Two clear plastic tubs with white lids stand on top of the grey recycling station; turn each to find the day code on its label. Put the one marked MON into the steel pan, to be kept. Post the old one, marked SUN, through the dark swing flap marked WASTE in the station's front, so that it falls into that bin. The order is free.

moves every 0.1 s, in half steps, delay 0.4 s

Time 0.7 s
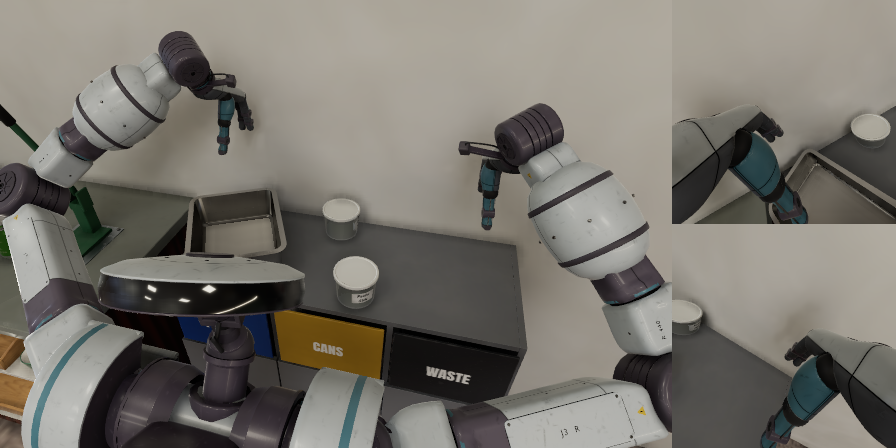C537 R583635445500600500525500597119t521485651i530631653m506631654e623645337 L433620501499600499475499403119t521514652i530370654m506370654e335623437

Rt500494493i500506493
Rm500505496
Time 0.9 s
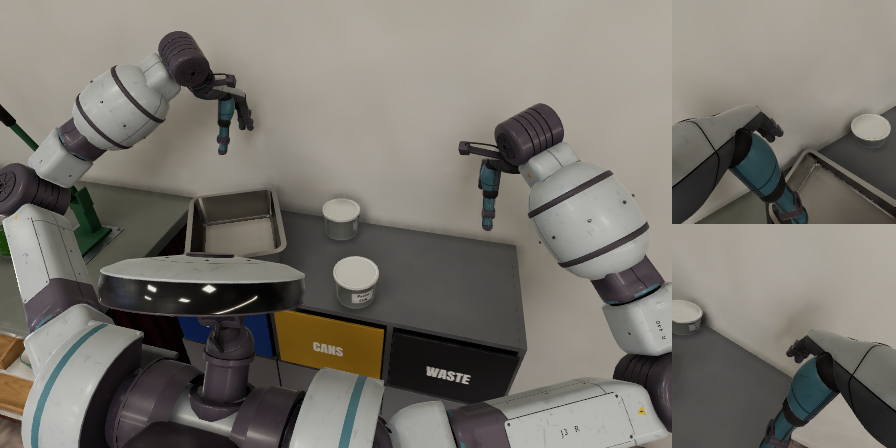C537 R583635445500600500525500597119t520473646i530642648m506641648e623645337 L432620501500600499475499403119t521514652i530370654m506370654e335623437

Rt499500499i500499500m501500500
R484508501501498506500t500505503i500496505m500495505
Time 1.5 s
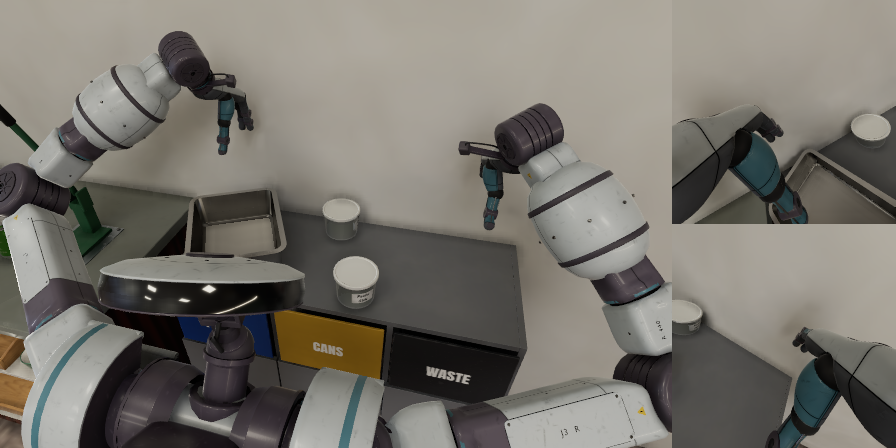C537 R582635445500600500525500597119t521456630i530659631m506659632e623645337 L432620501500600499475499403119t521514652i530370654m506370654e335623437

R416544501505484536500t500514508i500488506m500494502
R416548501503484536500t500501502i500499501m500500501e504526478
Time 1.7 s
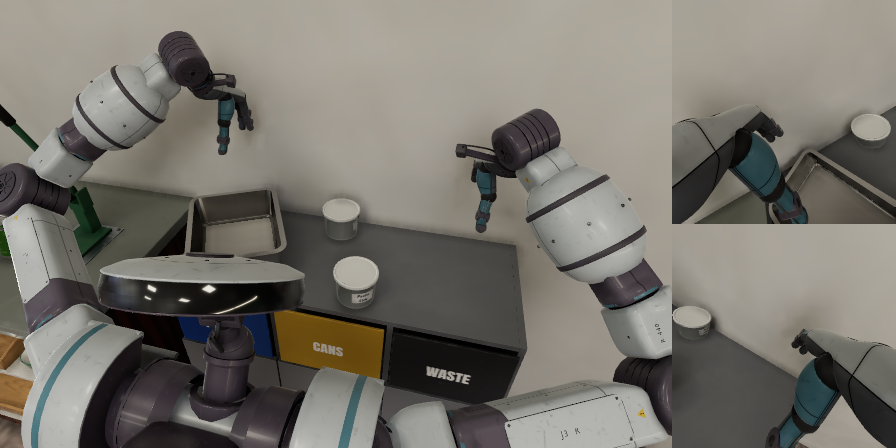C537 R577637445493600502522500597119t522459633i530656635m506655637e623646337 L432620501500600499475499403119t521514652i530370654m506370654e335623437

R414550502503482536500t500506503i500495502m500498501e502524482
R412552502501480536500t500512507i500491504m500495502e503526486
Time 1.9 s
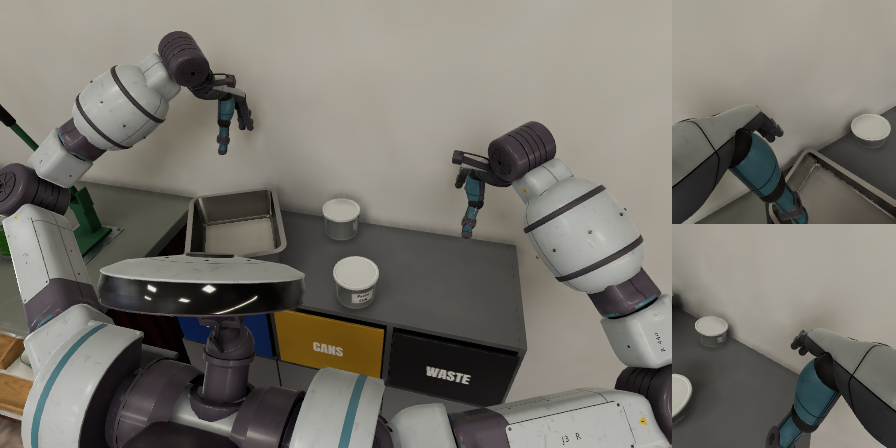C537 R568641445482598503517500599119t521462636i530653637m506653638e623649335 L432620501500600499475499403119t521514652i530370654m506370654e335623437

R412558500501478534500t500496498i500503498m500501500
R413564498498474528500i500507497
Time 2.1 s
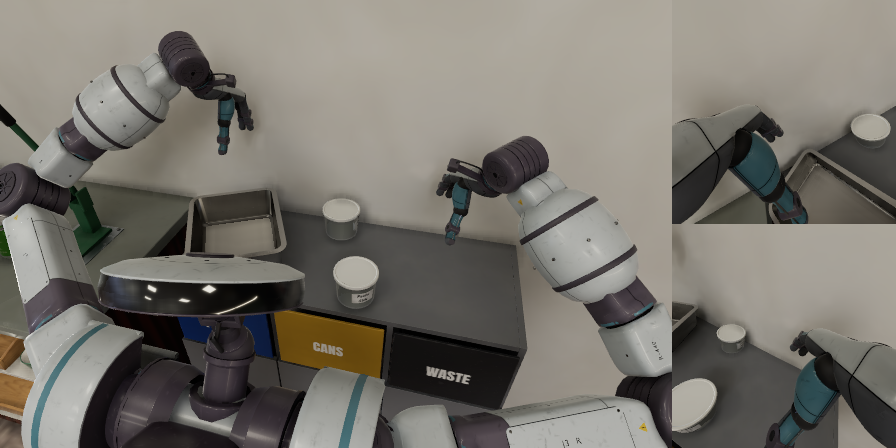C537 R559646446470595503511500599119t521468639i530647640m506650639e624652333 L432620501500600499475499403119t521514652i530370654m506370654e335623437

R415568495498470524500
R419572495498470518500
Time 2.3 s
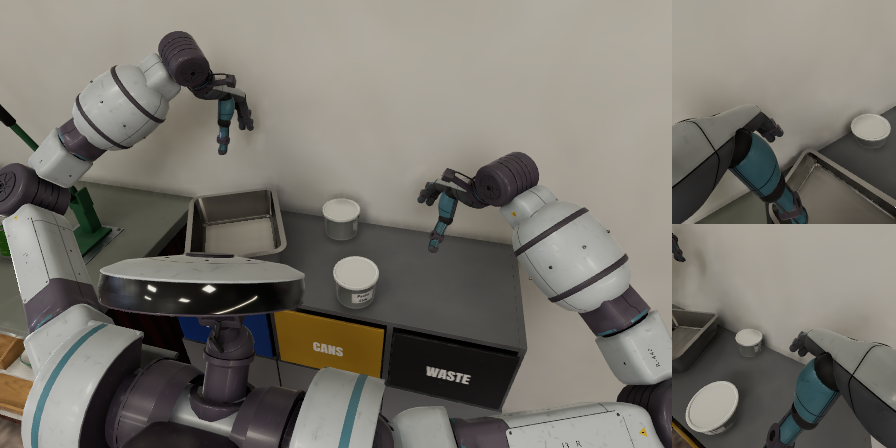C537 R549651446458591502504500600119t522468640i530647640m506650639e624655331 L432620501500600499475499403119t521514652i530370654m506370654e335623437

R423574493497470516500
R433566494497474514500t500499500e491534533
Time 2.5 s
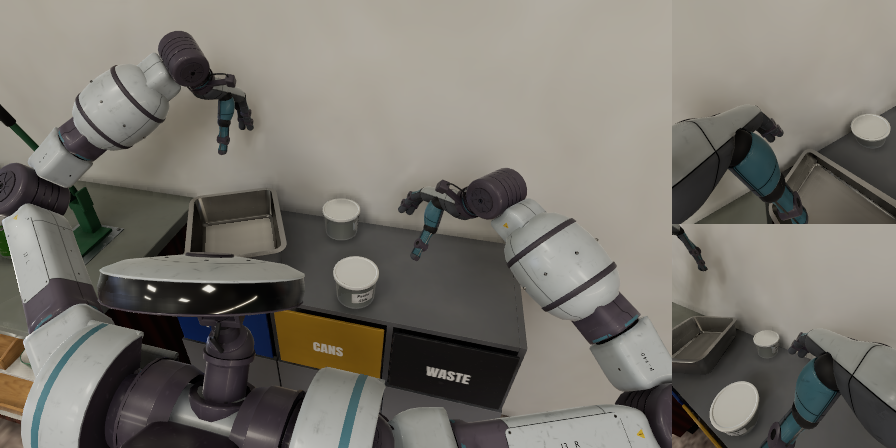C537 R539657445448585497495500600119t522471643i530646641m506649640e624657331 L432620501500600499475499403119t521514652i530370654m506370654e335623437

R444556497497480514500e492530527
R464538499497488510500
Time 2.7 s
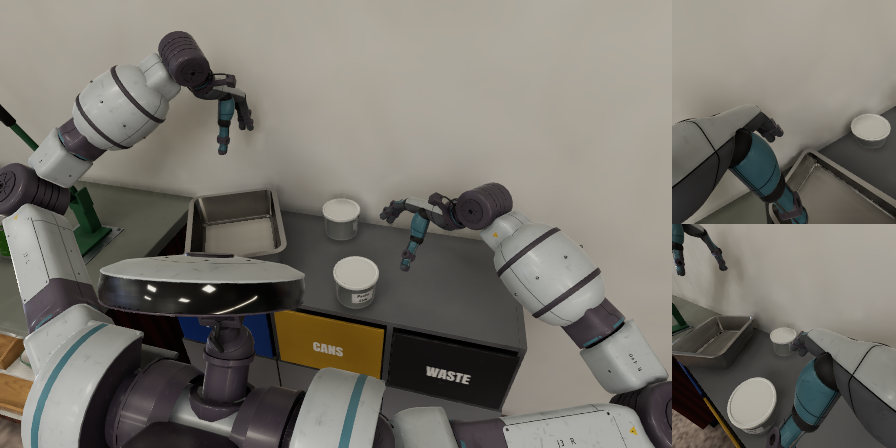C537 R530664445443581490484500599119t521464638i530651639m506652640e624661333 L432620501499600499475499403119t521514652i530370654m506370654e335623437

R484518499
hold
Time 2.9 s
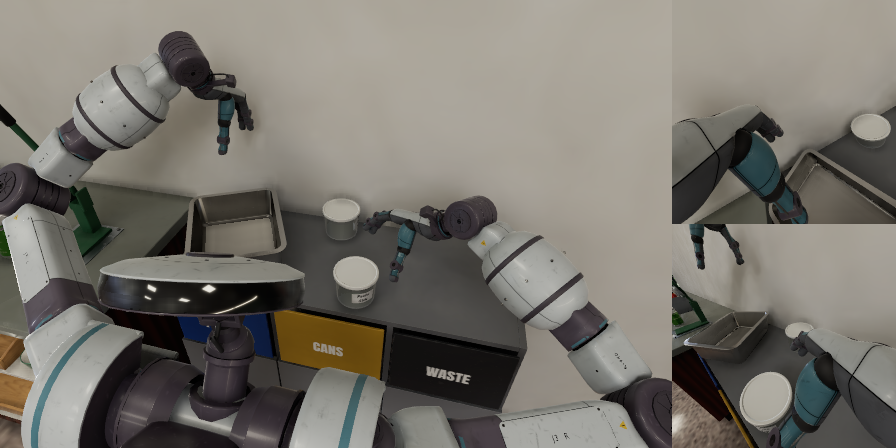C537 R522672443440578483473500596119t521464638i530652638m506652639e623666336 L432620501499600499475499403119t521514652i530370654m506370654e335623437

hold
R498502498i500499500
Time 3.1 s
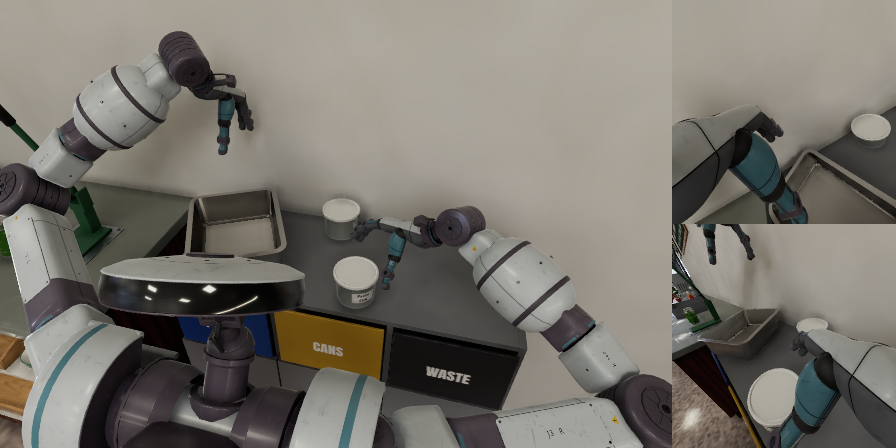C537 R516677443438575478467500594119t521463638i530652638m506652639e622669339 L432620501499600499475499403119t521514652i530370654m506370654e335623437

R490520497t500504502i500496503m500496503
R481538494t500506503i500495504m500495504
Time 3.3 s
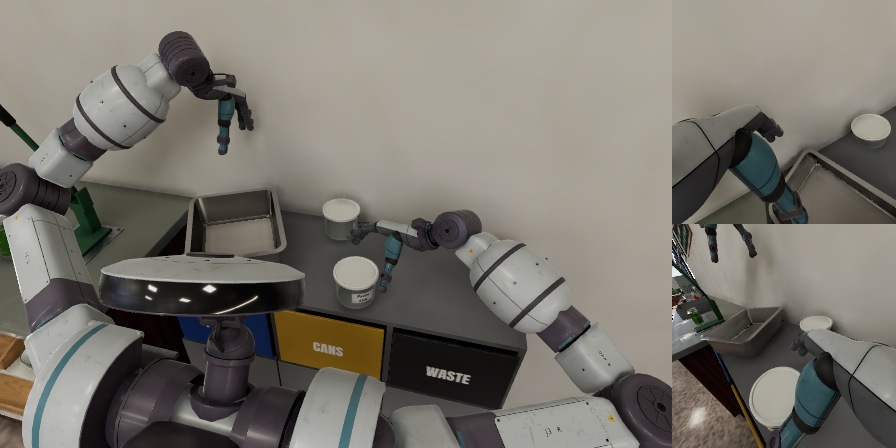C537 R515678443437574477466500594119t521463638i530652638m506652639e622671340 L432620501499600499475499403119t521514652i530370654m506370654e335623437

R479546494500498500500m500495504
R479544494i500495504m500496504
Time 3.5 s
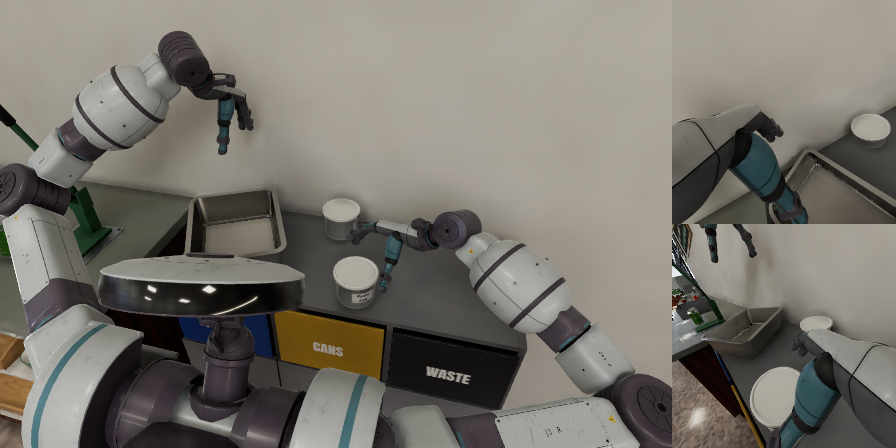C537 R515678443437574477466500594119t521463638i530652638m506652639e622671340 L432620501500600499475499403119t521514652i530370654m506370654e335623437

R486536495i500496503m500497503
R490526495
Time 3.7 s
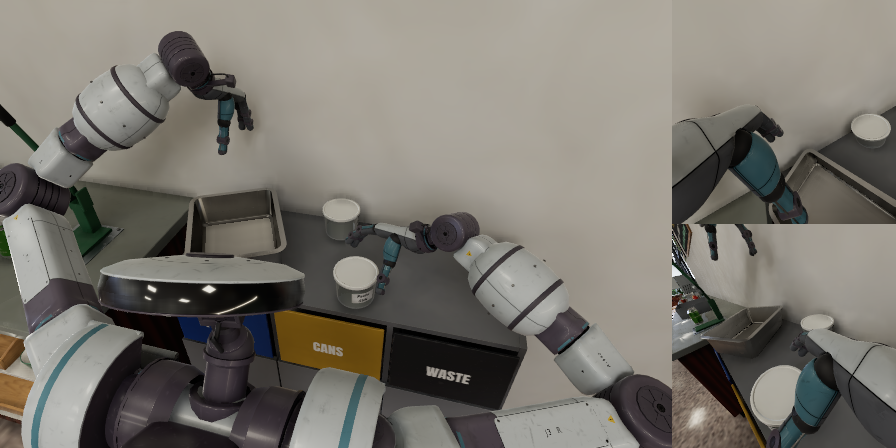C537 R514681443437574477466500594119t521465639i530650640m506650641e622671340 L432620501500600499475499403119t521514652i530370654m506370654e335623437

R496512498t500498500m500499500
Rt500495498m500499500
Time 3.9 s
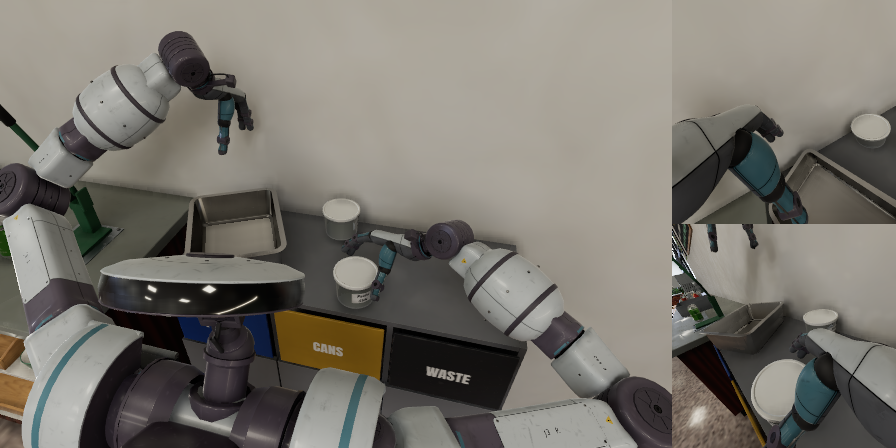C537 R512686442437574477465500594119t521469641i530647642m506647643e621673340 L432620501500600499475499403119t521514652i530370654m506370654e335623437

Rt500499500
Rt500503501
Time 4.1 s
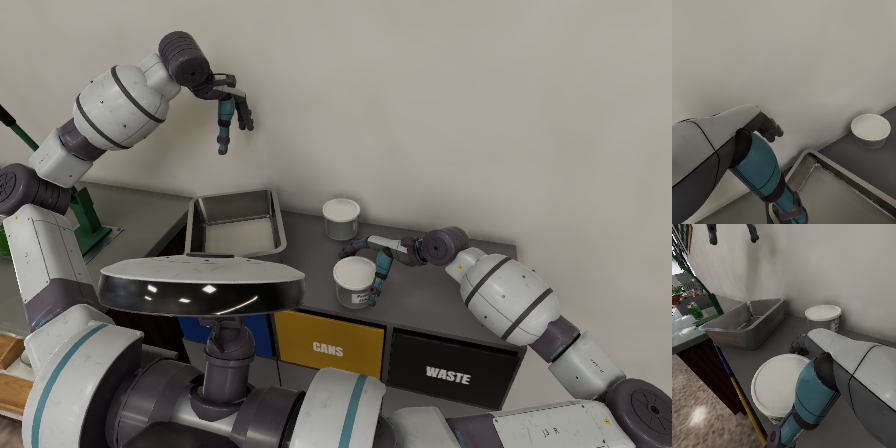C537 R510690441437574477465500594119t521469641i530644644m506645646e621675340 L432620501500600499475499403119t521514652i530370654m506370654e335623437

hold
Rt500505503i500498502m500498502
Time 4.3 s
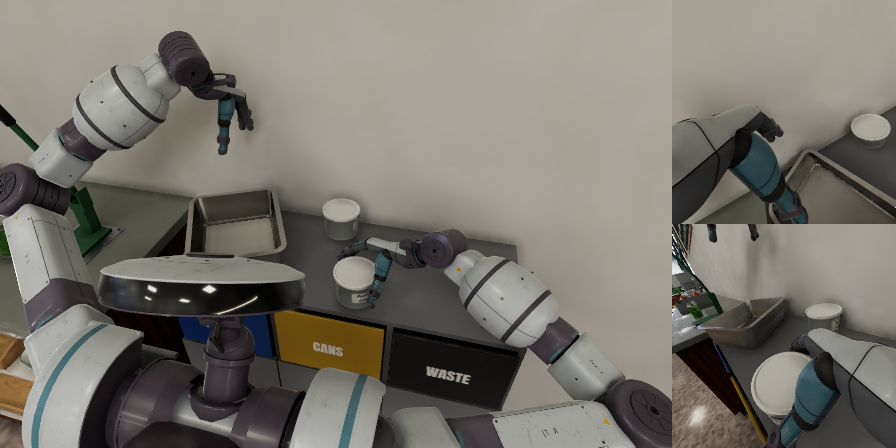C537 R510691441437574477465500594119t521469642i530643645m506644646e621675340 L432620501500600499475499403119t521514652i530370654m506370654e335623437

Rt500505503i500496503m500496503
Rt500505503i500495503m500495503
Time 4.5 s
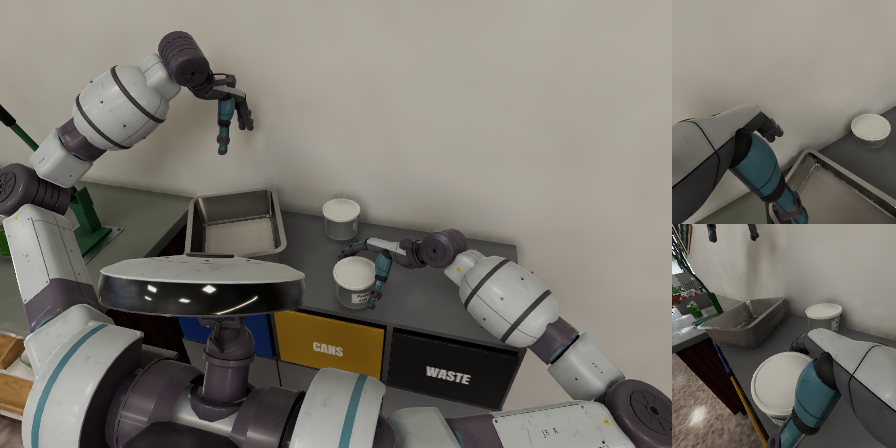C537 R510691441437574477465500594119t521469642i530643645m506644646e621675340 L432620501500600499475499403119t521514652i530370654m506370654e335623437

Rt500504502i500494503m500495503
Rt500503502i500495503m500495503
Rm500496503
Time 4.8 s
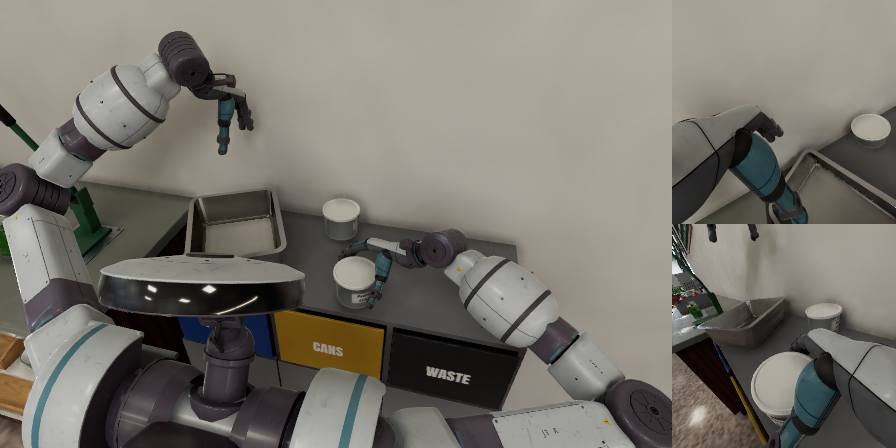C537 R510691441437574477465500594119t521472643i530643646m506643647e621675340 L432620501500600499475499403119t521514652i530370654m506370654e335623437

Rt500502501i500497502m500496503
Rt500503502i500501499m500495503
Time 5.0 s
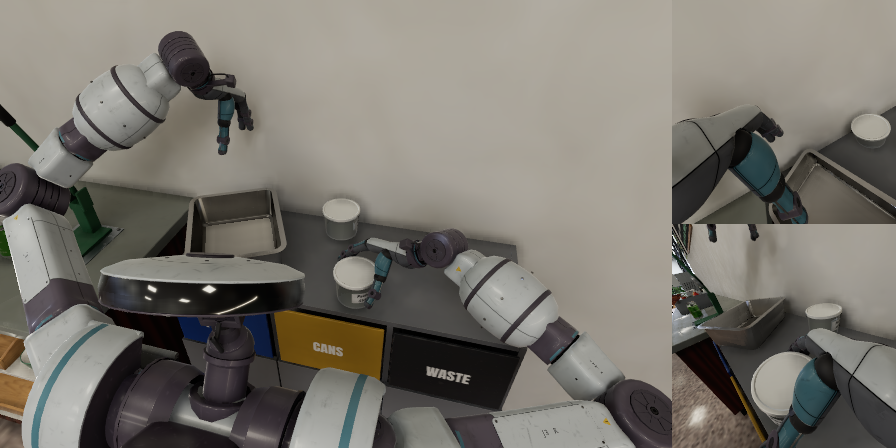C537 R510691441437574477465500594119t521475645i530639648m506640649e621675340 L432620501500600499475499403119t521514652i530370654m506370654e335623437

Rt500504502i500501499m500495502
R500502498t500505503m500494502
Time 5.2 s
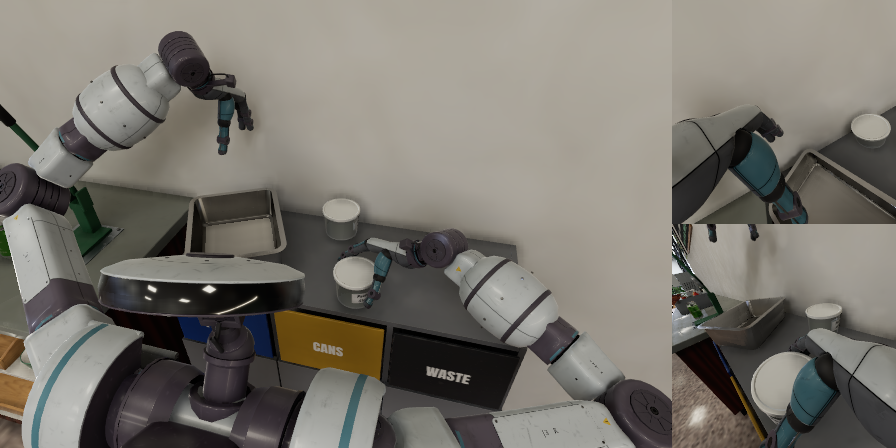C537 R510691441437574477465500594119t521477646i530636650m506637651e621675340 L432620501500600499475499403119t521514652i530370654m506370654e335623437

Rt500505503m500495501
R500500500t500504503i500501500
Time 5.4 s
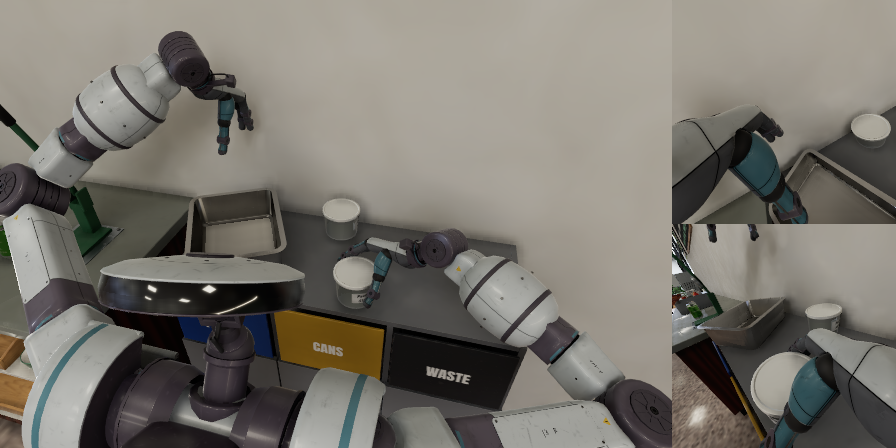C537 R510690441437574477465500594119t521478647i530636650m506635652e621675340 L432620501500600499475499403119t521514652i530370654m506370654e335623437

Rt500504502m500495500
Rt501500500
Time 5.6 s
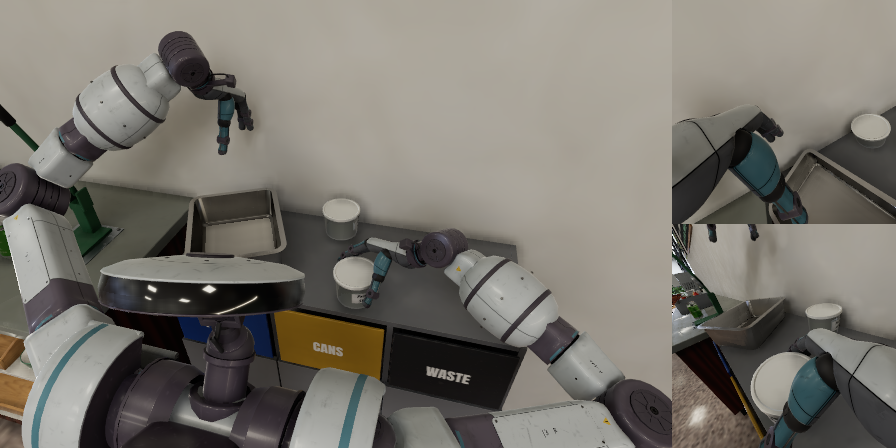C537 R510691441437574477465500594119t521480649i530637649m506631654e621675340 L432620501500600499475499403119t521514652i530370654m506370654e335623437

Rt501500499m500495500
Rm500495500
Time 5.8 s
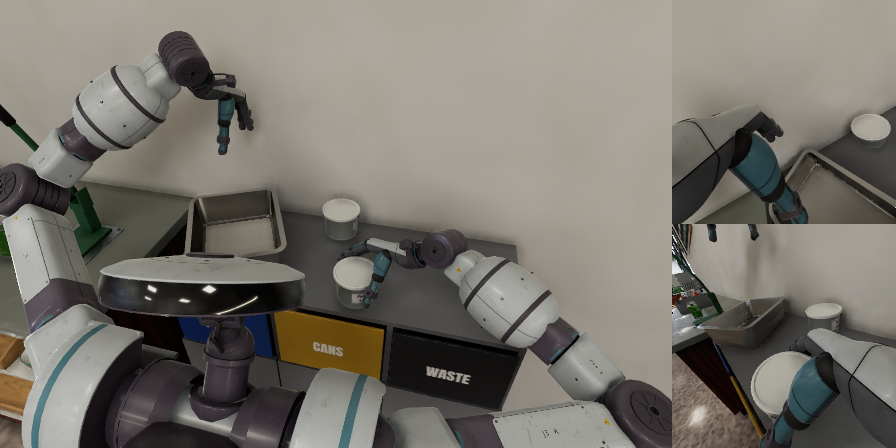C537 R510691441437574477465500594119t521482650i530637649m506628655e621675340 L432620501500600499475499403119t521514652i530370654m506370654e335623437

Rm500495500
Rt500507502i500494502m500499500
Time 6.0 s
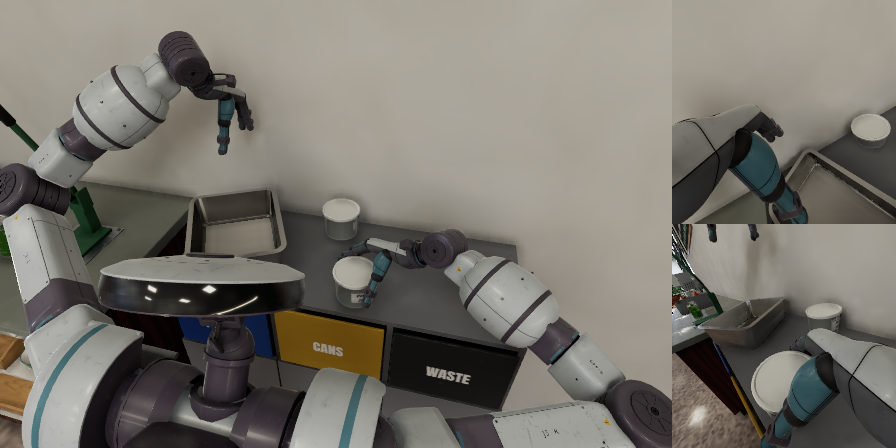C537 R510691441437574477465500594119t521483651i530639649m506625655e621675340 L432620501499600499475499403119t521514652i530370654m506370654e335623437

Rt500516504i500490503m500497500
Rt500523505i500486504m500494500
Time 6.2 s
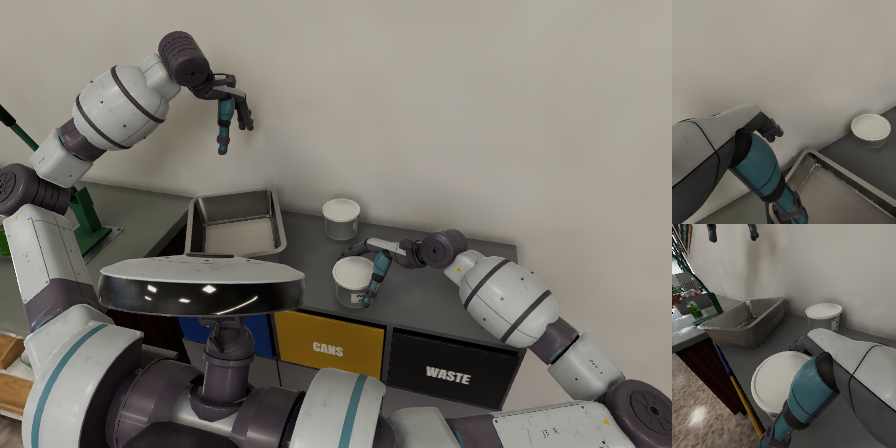C537 R510691441437574477465500594119t522483650i530639649m506623655e621675340 L432620501500600499475499403119t521514652i530370654m506370654e335623437

hold
Rt500519504i500487505m500486500
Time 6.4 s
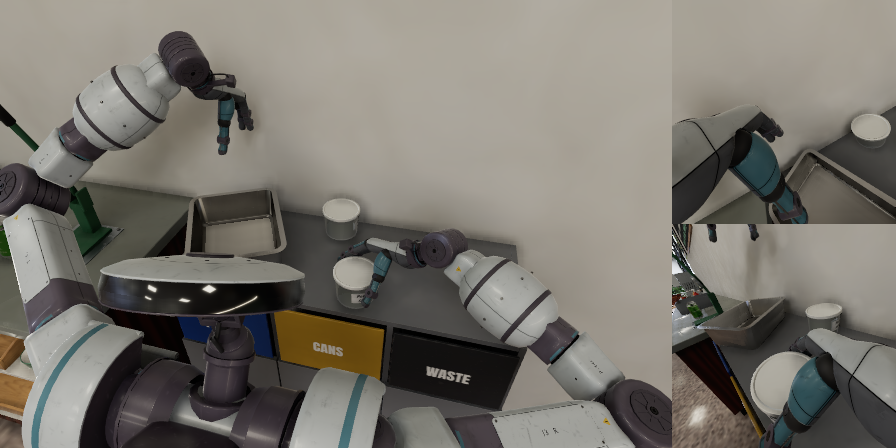C537 R510691441437574477465500594119t522483650i530638649m506621655e621675340 L432620501500600499475499403119t521514652i530370654m506370654e335623437

Rt500519504i499484506
hold
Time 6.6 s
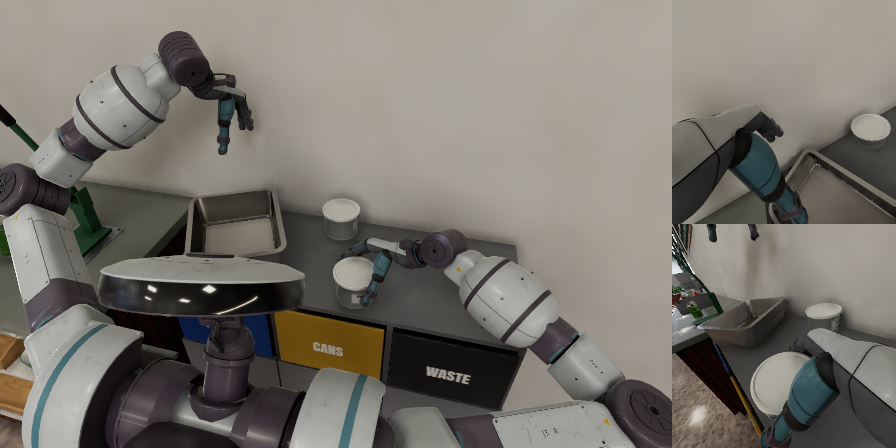C537 R510691441437574477465500594116t522490652i530633651m506621655e621675340 L432620501500600499475499403119t521514652i530370654m506370654e335623437

Rt501522505m500489500
hold
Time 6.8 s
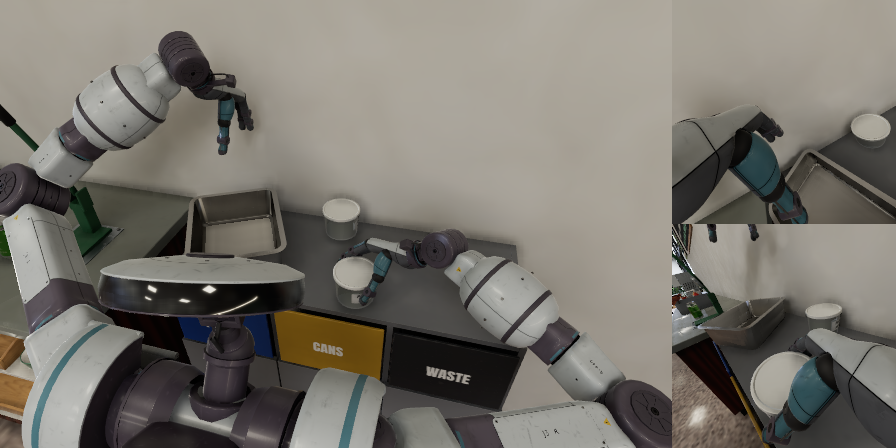C537 R510691441437574477465500594113t521494653i530632651m506621654e621675340 L432620501499600499475499403119t521514652i530370654m506370654e335623437

Rt502526505m500491499
hold
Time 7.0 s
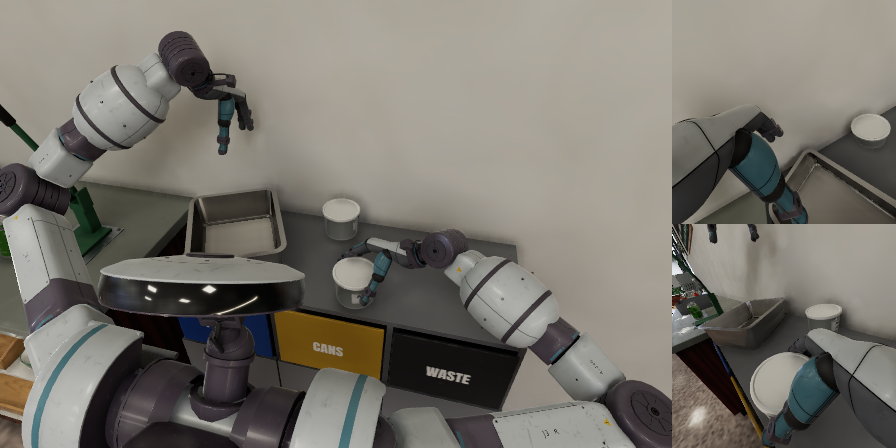C537 R510690441437574477465500594116t521490652i531634651m506619655e621675340 L432620501500600499475499403119t521514652i530370654m506370654e335623437

R500500500498502500500
R508486497498506498500
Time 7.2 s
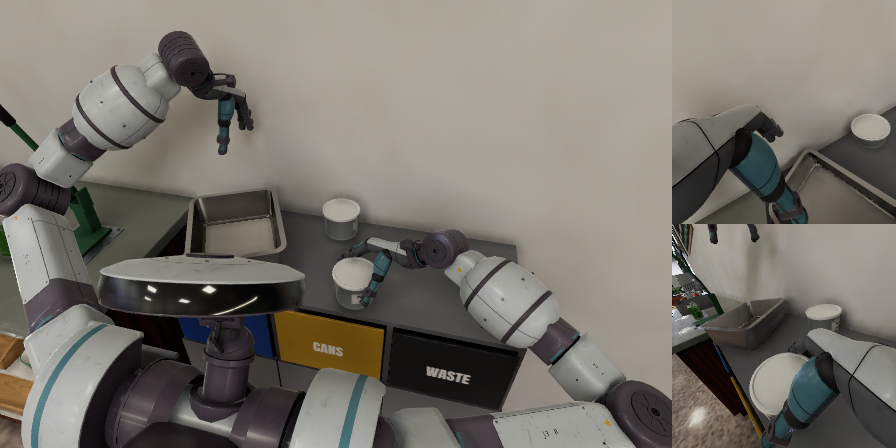C537 R510690441437574477465499594119t521486652i531635651m506619655e621675340 L432620501500600499475499403119t521514652i530370654m506370654e335623437

R518470494496510498500e507474483
R533460487496516498500
R545460482494522499500t501517503i498483505m501490500
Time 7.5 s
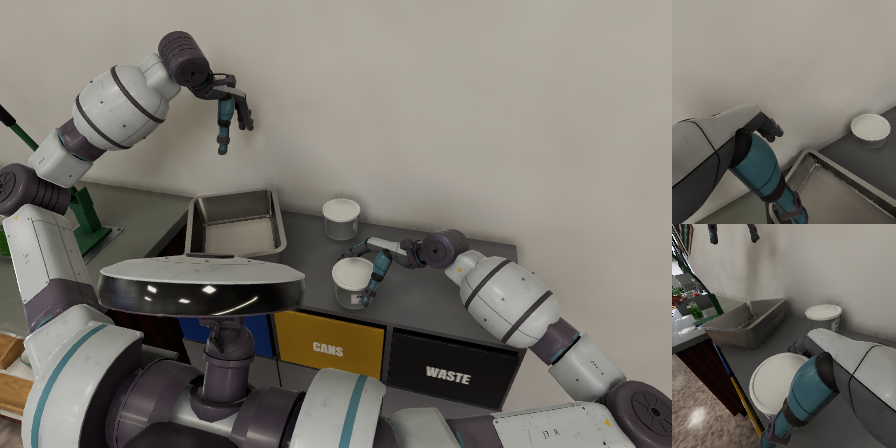C537 R510690441437574478466499594119t522487652i531635651m506619655e621675339 L432620501500600499475499403119t521514652i530370654m506370654e335623437

R554464479494528501500
R559466483494532501500i499489503m502488500
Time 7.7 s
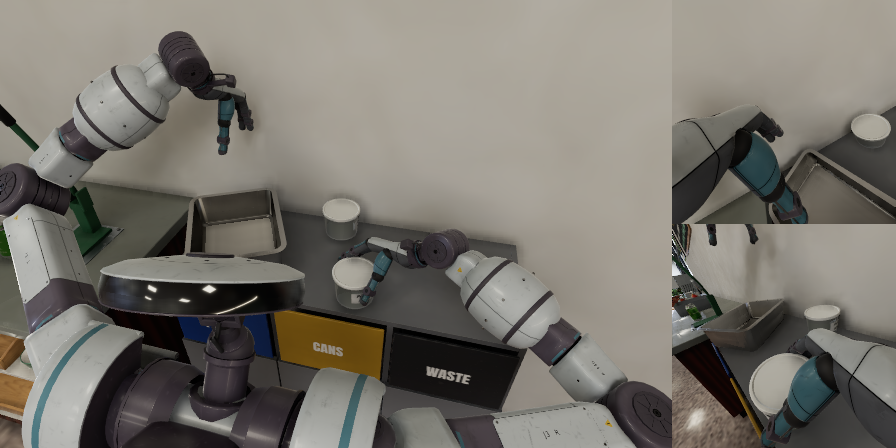C537 R510689441437574479467499595115t521491653i531634652m505618655e622674338 L432620501500600499475499403119t521514652i530370654m506370654e335623437

R559466491494532499500
R556468497494530499500i498492502
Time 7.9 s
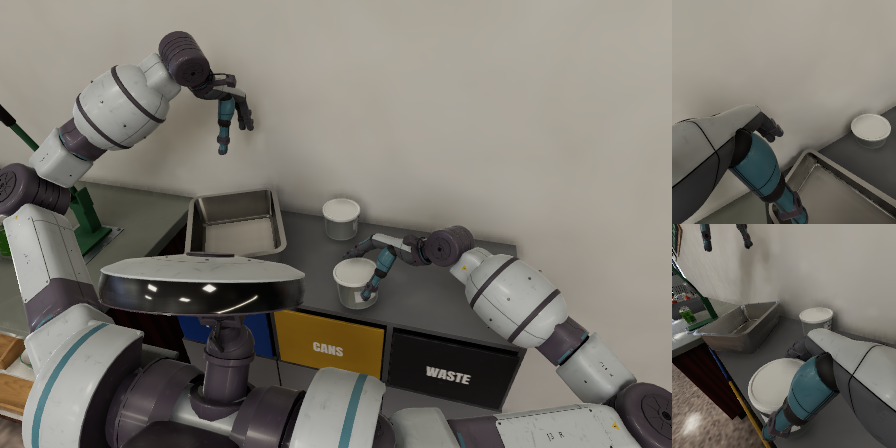C537 R513685440436574481473501596106t522497654i530629654m505618654e623671335 L432620502500600499475499403119t521514652i530370654m506370654e335623437

R552468501496530500500t500515502
R549470504496528500500
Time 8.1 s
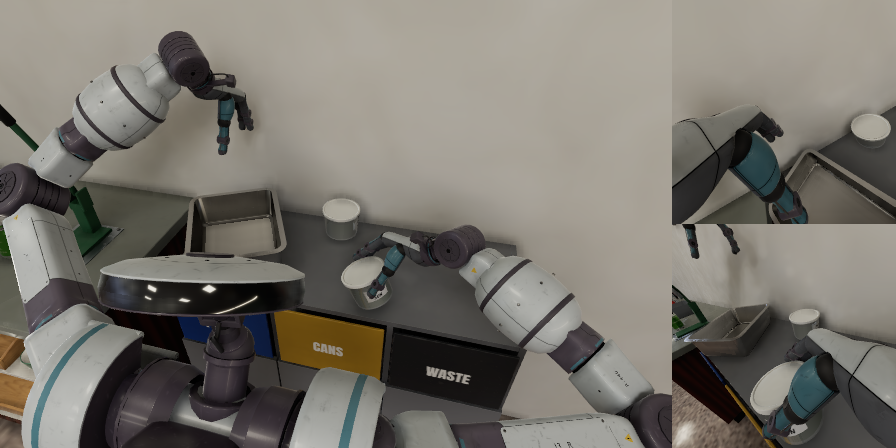C537 R519682438434574486483503598104t522498655i530626655m504618655e624667328 L432620501500600499475499403119t521514652i530370654m506370654e335623437

R543472506496524500500
R533478505496518500500
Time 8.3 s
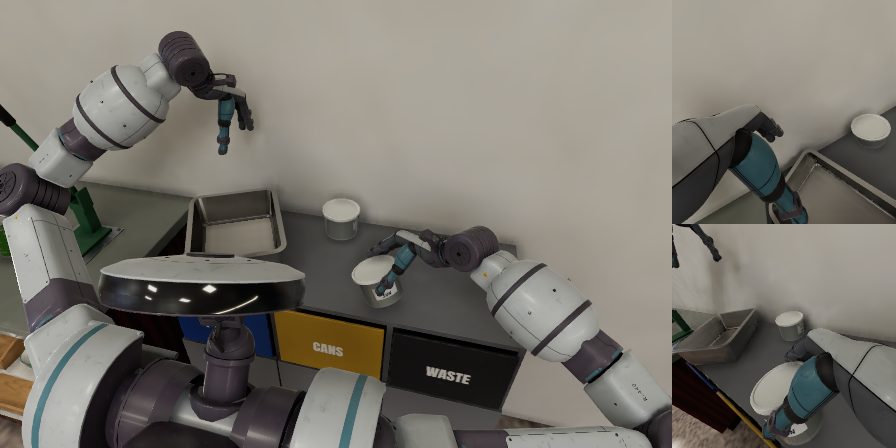C537 R525678437433574493495505600104t522497655i530626655m505618655e625664321 L432620501500600499475499403119t521514652i530370654m506370654e335623437

R516488505498510500500
hold
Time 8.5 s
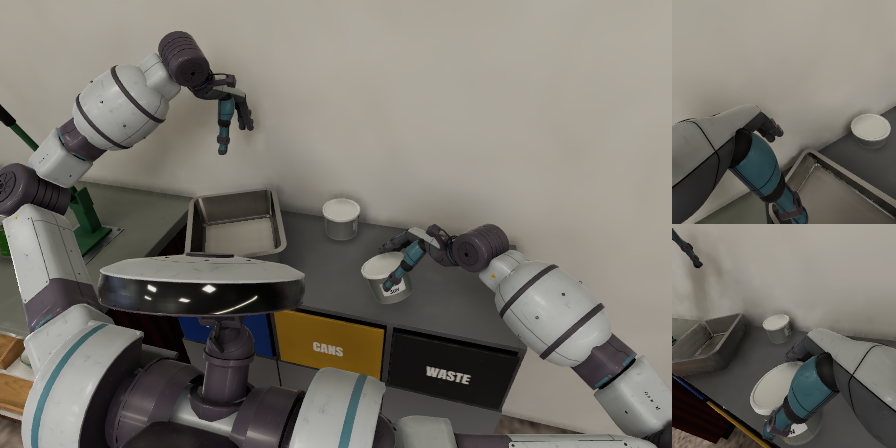C537 R531675438432573499506507600104t522498655i530626655m504618655e625662315 L432620501500600499475499403119t521514652i530370654m506370654e335623437

R500498500 L500500500
R500498498500500498500
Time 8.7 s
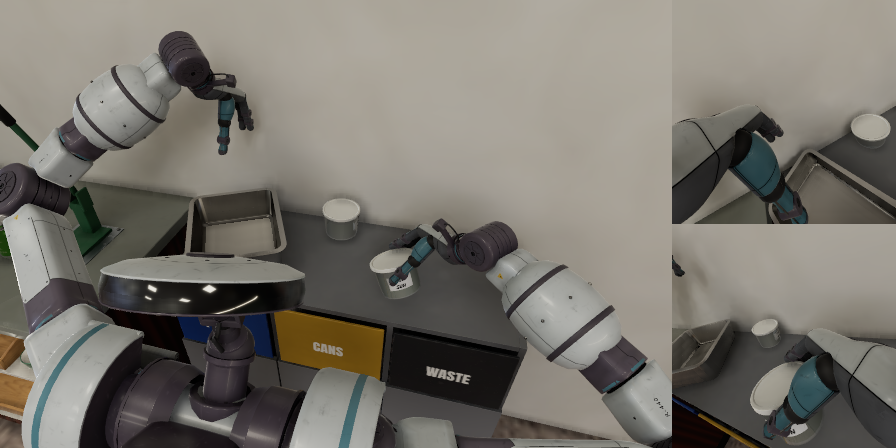C537 R536672438432573504515508598103t522498655i530626655m504618655e625660313 L433620501500600499475499403119t521514652i530370654m506370654e335623437

hold
hold
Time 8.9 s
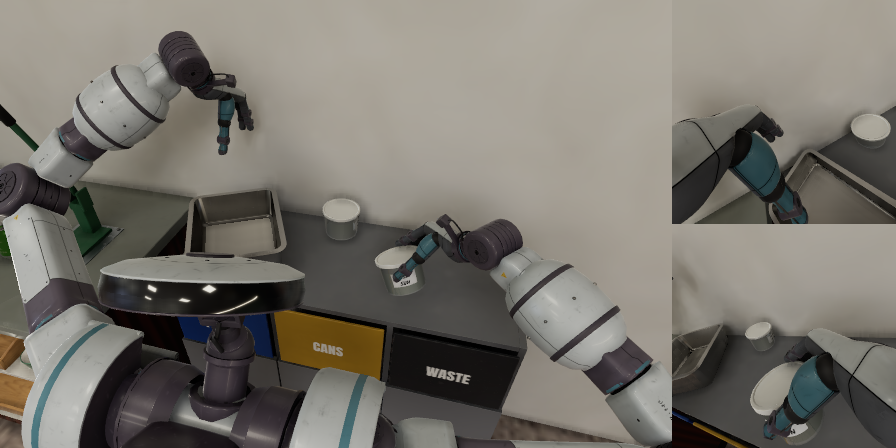C537 R538671439432573507520509598103t522498655i530626655m504618655e625660312 L433620501500600499475499403119t521514652i530370654m506370654e335623437

R512504473500502500500t499513502i498493502m503488500
R525510444500502502500
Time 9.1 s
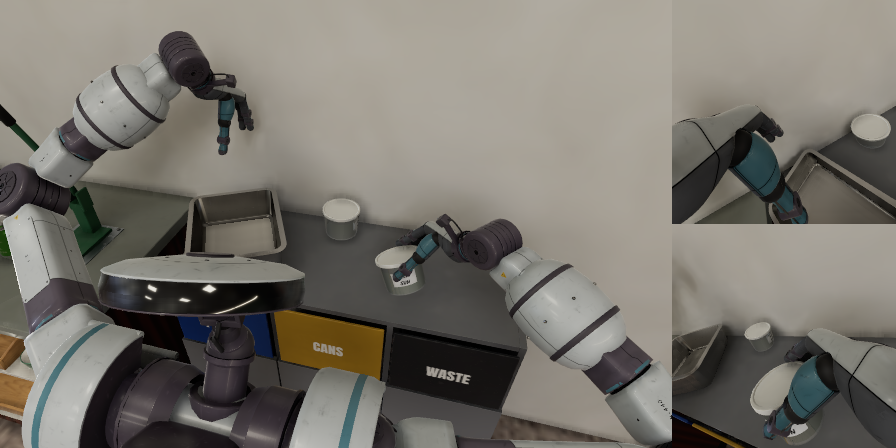C537 R538671439432573507520509598103t522498655i530626655m504618655e625660312 L433620501499600499475499403119t521514652i530370654m506370654e335623437

R535514419502504502500
R538516406502504504500 L499496494
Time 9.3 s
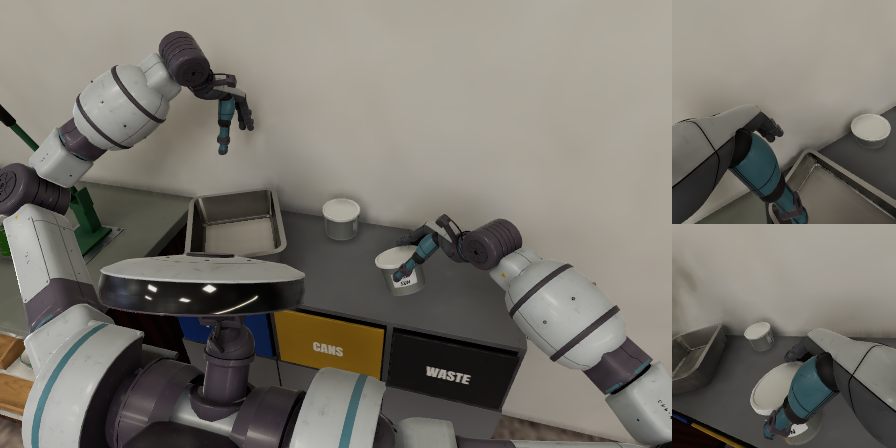C537 R538671439432573507520509598103t522498655i530626655m504618655e625660312 L433620501499600499475499403119t521514652i530370654m506370654e335623437

R541518402502504504500e459448353
R544518404e451454356
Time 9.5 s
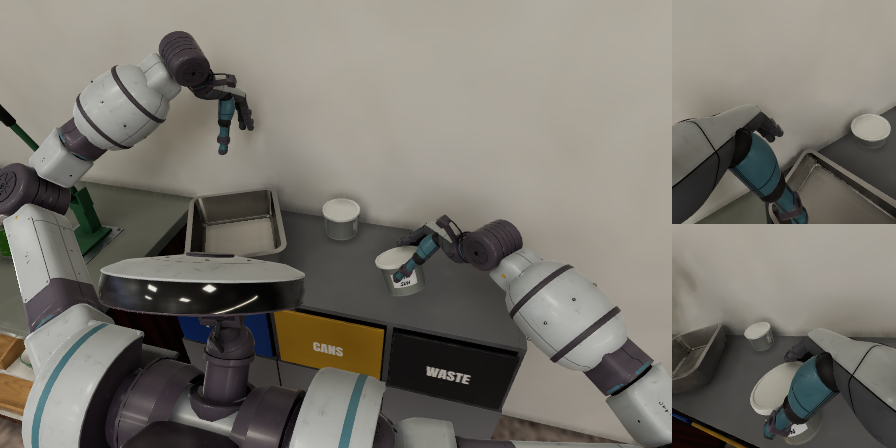C537 R539672437433573507520509597103t522498655i530626655m505618655e625659309 L433620502500600499475499403119t521514652i530370654m506370654e335623437

R544516404500504502500e440456365 L500502502
R544516402500504504500e432468367
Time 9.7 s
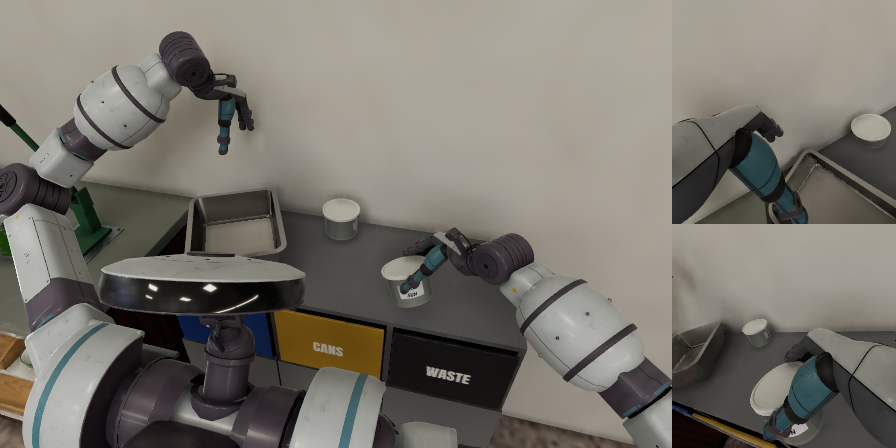C537 R542673429432573509522508597104t521497655i530625655m505618655e623655296 L433620502500600499475499403119t521514652i530370654m506370654e335623437

R543516400502504504500
R545514402502504504500t501514502i498495501
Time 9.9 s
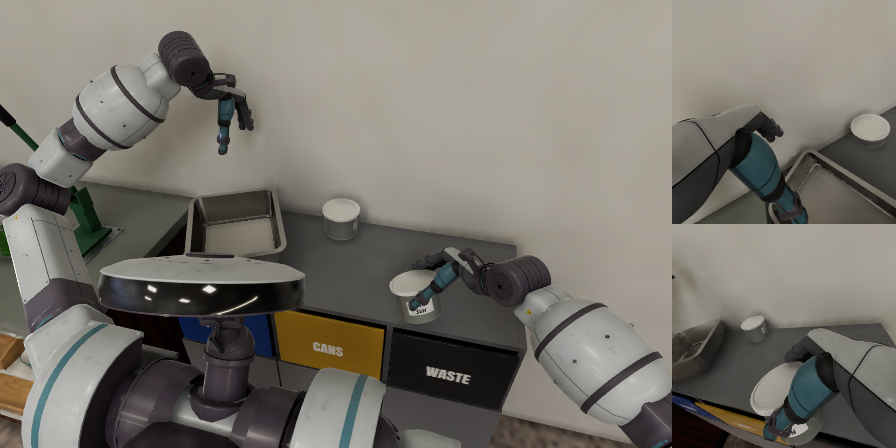C537 R546676419431572511523507597104t521497655i530625655m505618655e619649280 L433620501500600499475499403119t521514652i530370654m506370654e335623437

R546518404500506504500
R546526406501508506500
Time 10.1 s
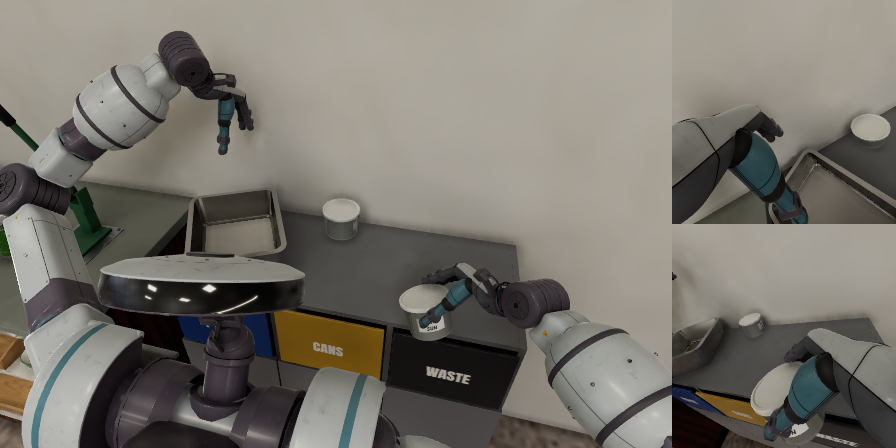C537 R551678409431571512524507597104t520497655i530625655m505618655e612644265 L433620501500600499475499403119t521514652i530370654m506370654e335623437

R543548416503512508500e413542405
R540568432505518508500e421582421
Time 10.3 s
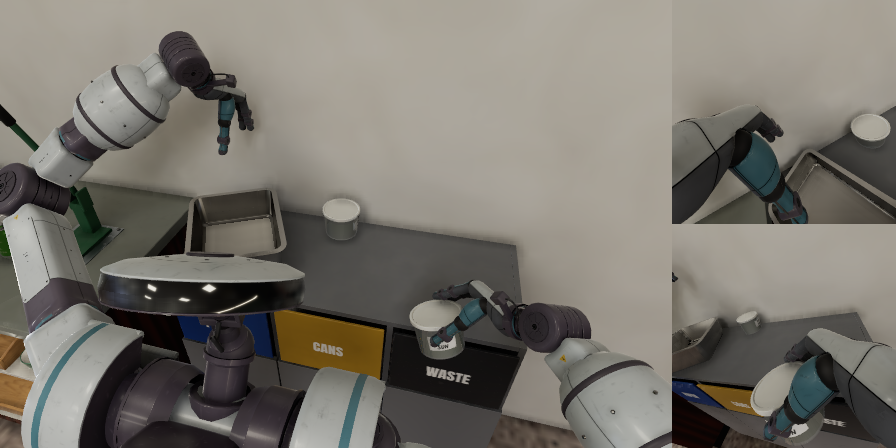C537 R555679398430570515526506596104t520497655i530625655m505618655e604642251 L433620501500600499475499403119t521514652i530370654m506370654e335623437

R532588457505524510500e435588442
R524600478505528512500e450554462
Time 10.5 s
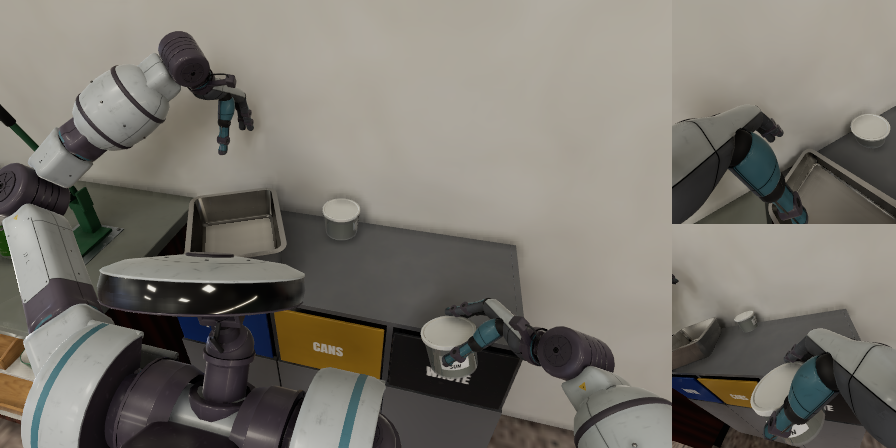C537 R560681388429569517529505596103t521497655i530624655m505617655e595642239 L433620501500600499475499403119t521514652i530370654m506370654e335623437

R513608493505528510500
R508608503507528507500t502515503i497497501m502490500
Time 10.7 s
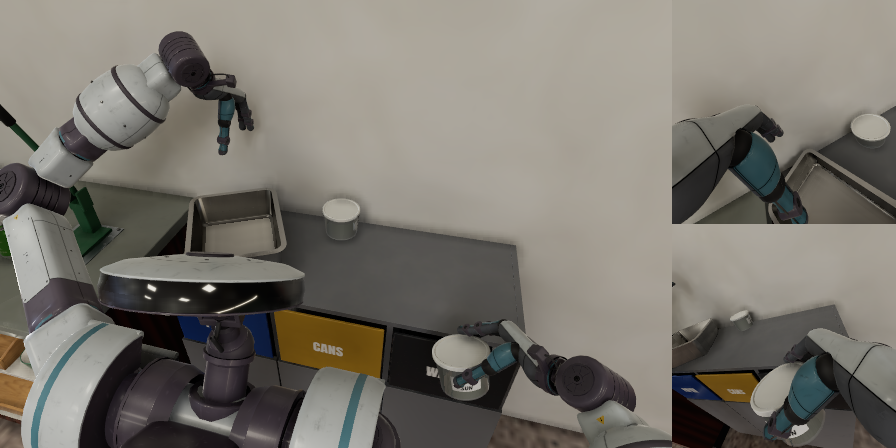C537 R565686379428566522533505594103t521497654i530624655m505617655e585645228 L432620501500600499475499403119t521514652i530370654m506370654e335623437

R505606512507530507500e487546493
R504602520509532509500e503544506
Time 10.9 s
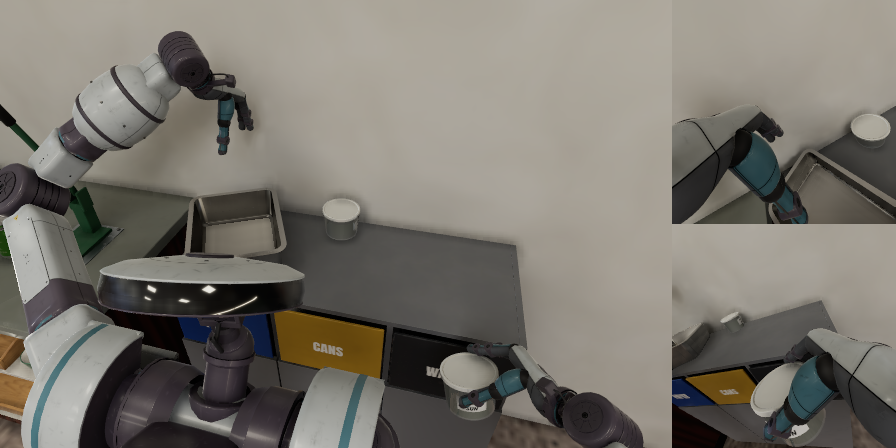C537 R568695374428562530541503591103t521497654i530624655m505617655e577656221 L433620501500600499475499403119t521514652i530370654m506370654e335623437

R503594530509532507500e530516521
R501586536508532505500
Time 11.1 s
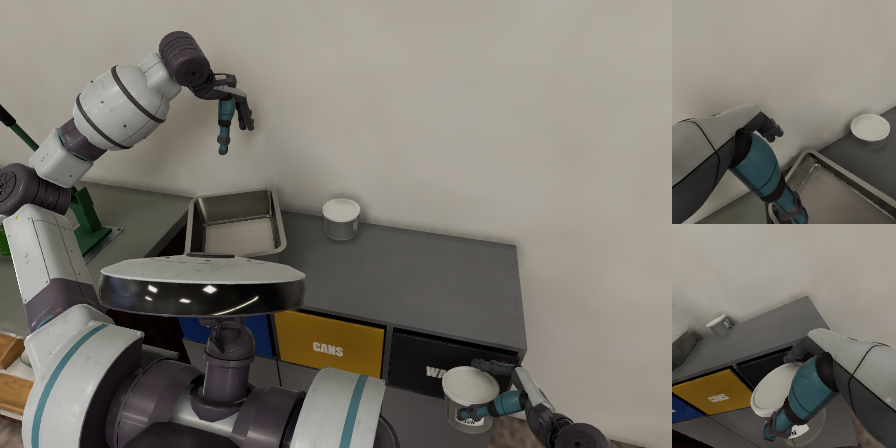C537 R570707373429558539550503587103t521497654i530624655m505617655e574659219 L433620501500600499475499403119t521514652i530370654m506370654e335623437

R495558539506526503500t500513502m503486499
R491534535504520504500e615408598
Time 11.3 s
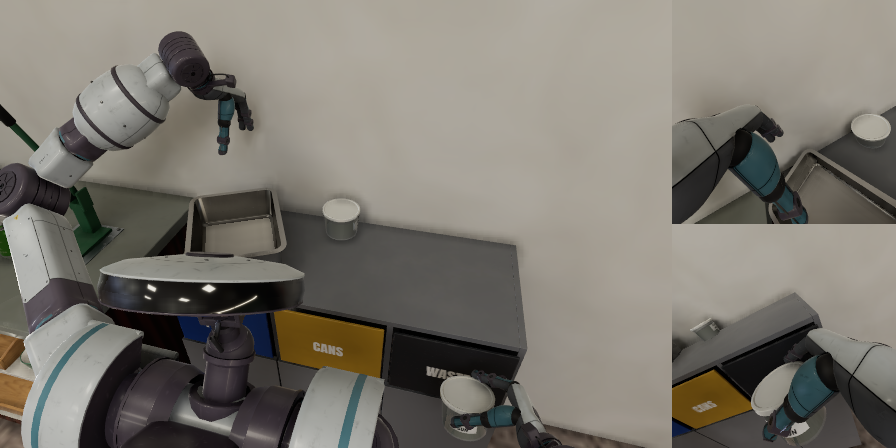C537 R571718375431554548559503581105t521497655i529625655m505618656e572665218 L432620501500600499475499403119t521514652i530370654m506370654e335623437

R489524535504516502500e591452592
R491522535504516502500
